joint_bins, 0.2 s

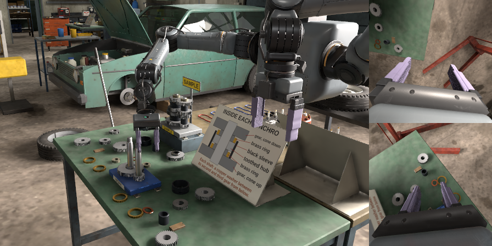R joints 96 51 -115 101 -33 10 -103, 555 -164 218, 25 56 -79, 91 -42 0, 51. L joints 144 39 -139 95 -78 38 131, 500 343 446, 0 0 -100, 0 100 0, 94. Torso joints 551. Base. Camera 1099 861 732, -53 -78 -34, -83 56 1

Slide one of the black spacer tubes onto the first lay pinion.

119 103 132 116 129 121 135 138 128 128 128 128 128 128 128 255 128 128 128 128
